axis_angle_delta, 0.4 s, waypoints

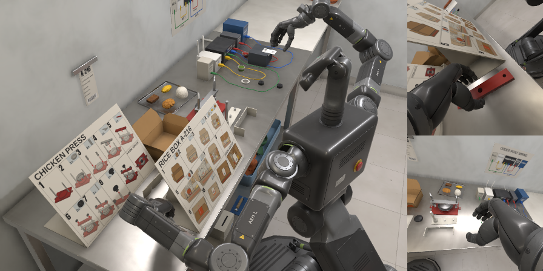R 465 -287 345, 0 38 -93, 100 1 0, 46, tips 15 16 124, 21 77 125, 4 77 126, -13 78 122, -27 80 109. L 241 504 42, 0 0 -100, -40 91 0, 55, tips 15 -12 124, 21 -81 125, 4 -82 125, -12 -82 122, -28 -84 109. Base. Camera -385 873 1031, 58 -50 -64, -66 -75 0

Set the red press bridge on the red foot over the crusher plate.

right position: 0.0 0.0 0.0; thumb: 0.0 0.0 0.0; middle: 0.0 -0.1 0.0; ring: 0.0 0.0 0.0; little: 0.0 0.0 0.0
left position: 0.0 -0.2 -2.1; gripper: 4.3; thumb: 0.0 -0.6 0.0; index: 0.0 0.7 0.0; middle: 0.0 0.7 0.0; ring: 0.0 0.7 0.0; little: 0.0 0.9 0.0
base: 0.0 0.0 0.0
